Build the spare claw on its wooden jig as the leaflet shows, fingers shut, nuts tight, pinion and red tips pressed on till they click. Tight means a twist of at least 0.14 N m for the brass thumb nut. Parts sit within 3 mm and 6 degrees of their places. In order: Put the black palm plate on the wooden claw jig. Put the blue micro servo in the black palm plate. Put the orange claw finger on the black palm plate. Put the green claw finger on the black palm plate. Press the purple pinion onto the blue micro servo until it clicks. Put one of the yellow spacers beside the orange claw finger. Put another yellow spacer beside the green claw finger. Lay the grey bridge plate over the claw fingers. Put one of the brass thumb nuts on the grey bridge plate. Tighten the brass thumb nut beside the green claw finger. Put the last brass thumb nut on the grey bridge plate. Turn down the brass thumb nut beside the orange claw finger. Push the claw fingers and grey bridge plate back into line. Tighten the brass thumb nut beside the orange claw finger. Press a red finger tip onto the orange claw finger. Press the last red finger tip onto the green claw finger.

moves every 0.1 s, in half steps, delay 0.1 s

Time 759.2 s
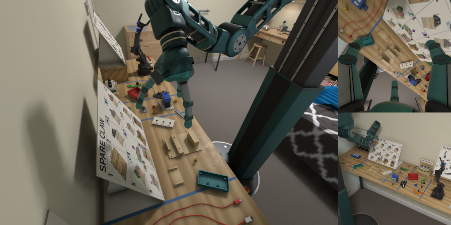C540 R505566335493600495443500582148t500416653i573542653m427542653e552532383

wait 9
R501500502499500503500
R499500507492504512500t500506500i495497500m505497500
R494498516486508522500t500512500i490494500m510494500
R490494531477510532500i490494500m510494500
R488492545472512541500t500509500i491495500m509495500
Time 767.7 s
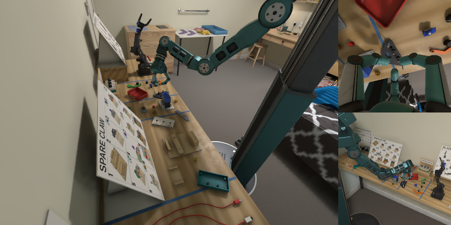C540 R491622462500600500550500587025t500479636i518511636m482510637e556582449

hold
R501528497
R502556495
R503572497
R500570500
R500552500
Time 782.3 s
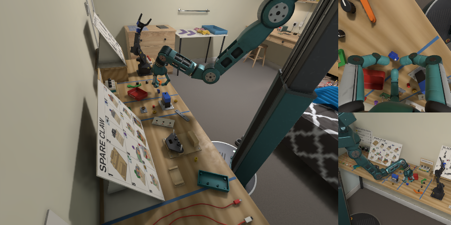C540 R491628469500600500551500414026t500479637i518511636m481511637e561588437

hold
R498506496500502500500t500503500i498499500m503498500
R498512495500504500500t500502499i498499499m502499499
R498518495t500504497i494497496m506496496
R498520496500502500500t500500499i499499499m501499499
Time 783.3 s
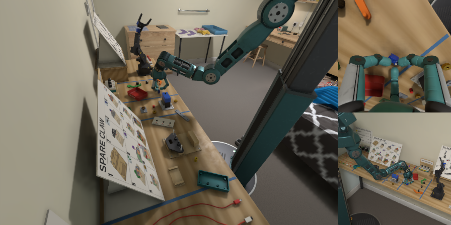C540 R490635468500600500549500413016t500483636i514508635m486508635e562588436

Rt500499501
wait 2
Rt500505500i496498500m504498500
hold
Rt500505500
Rt500504500i496498500m504498500
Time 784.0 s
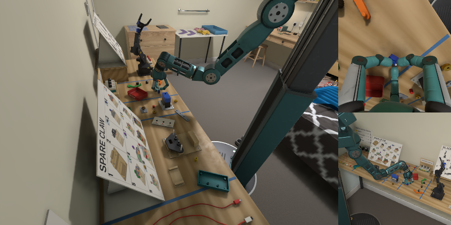C540 R490636468500600500549500413012t500486636i513507636m487507636e562589436

Rt500504500i496498500m504498500
Rt500504500i496498500m504498500
Rt500501499i498499499m502499499
R500502500t500502497i495497496m504497496
Rt500504495i493496493m507496493
Rt500505496
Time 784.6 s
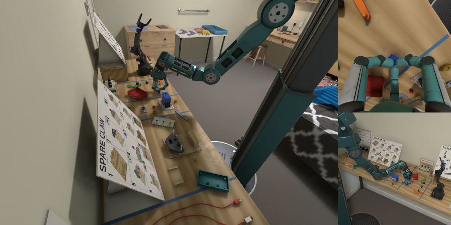C540 R490636468500600500549500413008t500488637i511506637m489506637e562589436

hold
hold
R500494500
R500488500
R500482500
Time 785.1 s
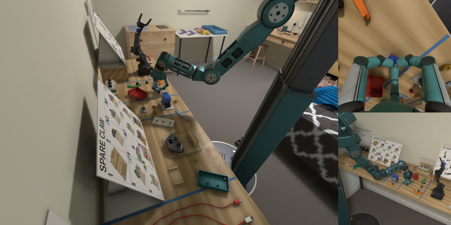C540 R490635468500600500549500413008t500488636i511506636m489506636e562589436

R500476500501502502500
R500458491503508516500
R504440479506518532500
R506434464506528548500
R507436453502534558500
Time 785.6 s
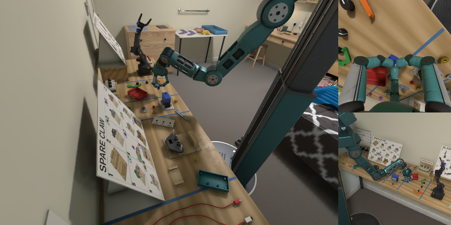C540 R490626466488599503543508410008t500488636i511506636m489506636e566591434

R508442444497538561500
R506450440489538558500
R504464437481536555500
R505476434472534550500
R507486429464534542500
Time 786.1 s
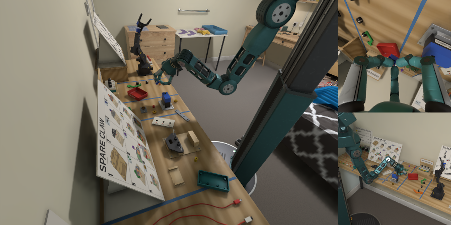C540 R490611452441580510502514401008t500488636i511506636m489506636e583598426

R509492423456534538500
R509498417445532529500
R509502413437530522500
R509504408432530515500
R510506410432530511500
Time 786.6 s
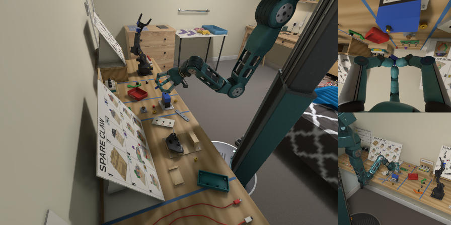C540 R492608430420560502473467409008t500488636i511506636m489506636e591600423

R511508412430528505500
R511510414428526502500
R512510415428524497500
R514510419429524493500
R513508422428526486500
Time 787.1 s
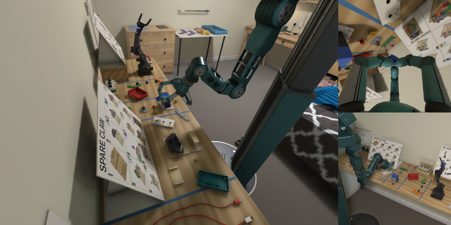C540 R495610406416553489456421457008t500488636i511506636m489506636e591600421

R514508424428526482500
R515504425433526478500
R515502427435526472500
R514500430439528466500
R514498434444532459500
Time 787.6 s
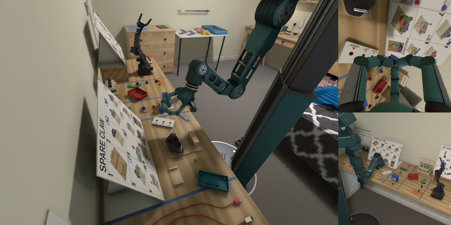C540 R500612385421556477439424522008t500488636i511506636m489506636e589599420

R512496440455532454500
R510494445464532450500
R510494449473534446500
R511496456482536445500
R510500458491538442500
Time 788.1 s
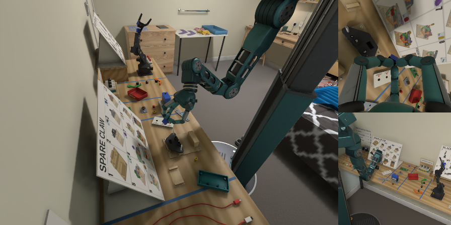C540 R504612369442577474431470566008t500488636i511506636m489506636e579596415

R508506464500540441500
R508516468510540439500
R507526473515538441500
R506528480518532452500
R504528489516524467500
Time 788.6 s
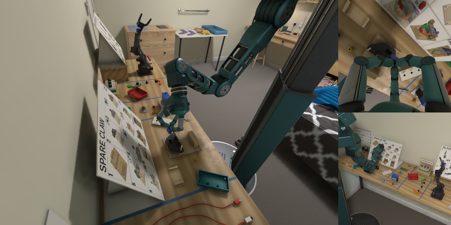C540 R508617359489599494456501590008t500488636i511506636m489506636e560585404

R503532497510514482500
R502534499
R500526500
R500512500
R500502500498500501500
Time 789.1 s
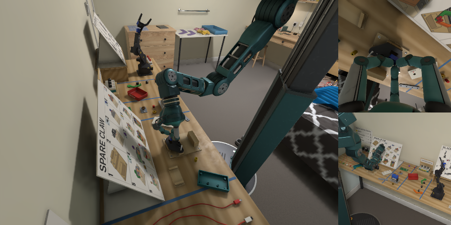C540 R509624359500600501464499593008t500488636i511506636m489506636e559584403

R500500500
hold
hold
hold
R498500501497498499500
R498502501497496499500
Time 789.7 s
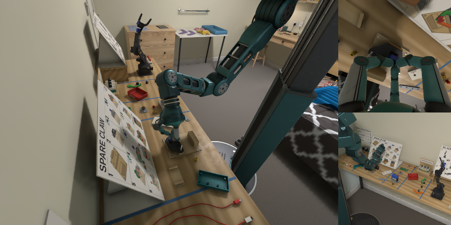C540 R509625359500600500463500593008t500488636i511506636m489506636e560585403

R501506502
R501510502
R500512500
R500512500
R500512500
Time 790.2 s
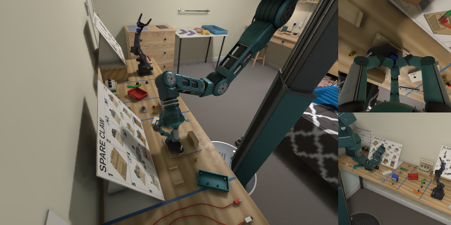C540 R509627359501600499462501592008t500488636i511506636m489506636e560585404

R500510500
R500510500
R500512500
R500512500
R500512500
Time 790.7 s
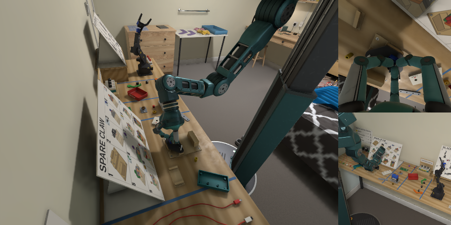C540 R509630359501600499462501592008t500488636i511506636m489506636e560585404

R500510500
R500510500
R500510500
hold
hold
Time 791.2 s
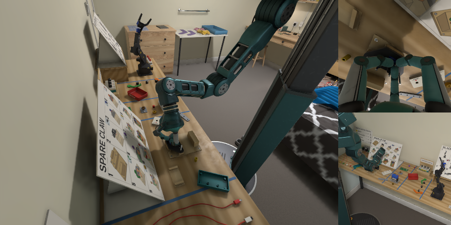C540 R509633359501600499462501592008t500488636i511506636m489506636e561586404

Rt500504497i494496495m506497496
Rt500501499i497498498m502499498
R500498500t500499500i501500500m499500500
Ri501501500m499501500
Rt500498500i502501500m498501500
Rt500495500i505503500m496503500
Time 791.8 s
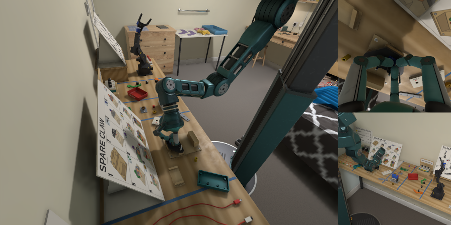C540 R509633359500600499462501592010t500487636i512507636m488507636e561586404

Rt500492500i506504500m494503500
hold
hold
hold
hold
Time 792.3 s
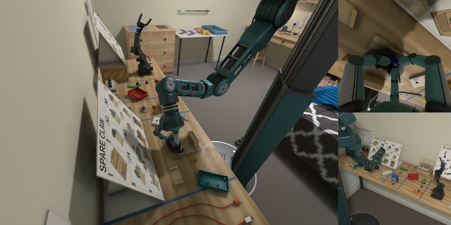C540 R509633359500600499462501592025t500479636i518510636m482510636e561586404

hold
R500496500
R500476500
R501454502498500501500
R502448504492502512500
R501454508485504524500
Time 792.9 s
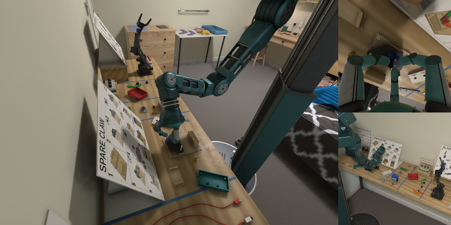C540 R509625359497600496462502593025t500479636i518510636m482510636e561586405

R505458515476508539500
R506456524467512554500
R509458540464518560500
R509460558465526558500
R506474587475536538500
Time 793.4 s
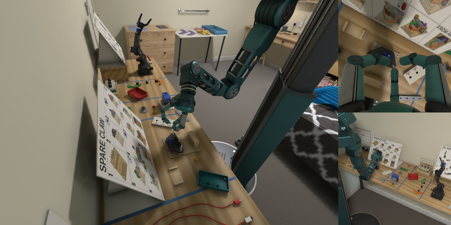C540 R509614365455586475470512595025t500479636i518510636m482510636e580597415

R502490611484544514500
R500500621486548498500
R500504621483548492500
R501504600480540496500
R503504569481530502500
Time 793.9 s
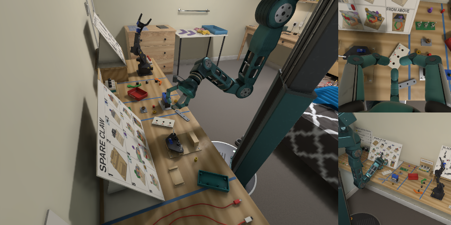C540 R509611395440578483508527596025t500479636i518510636m482510636e603601425

R501502537489518505500
R499502513
hold
hold
hold
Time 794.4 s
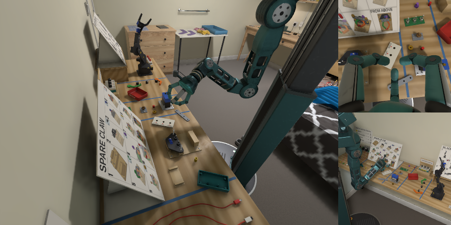C540 R509611402437576484517534592025t500479636i518510636m482510636e609601425

hold
B503500500
B513500500
B527500500
B541500500
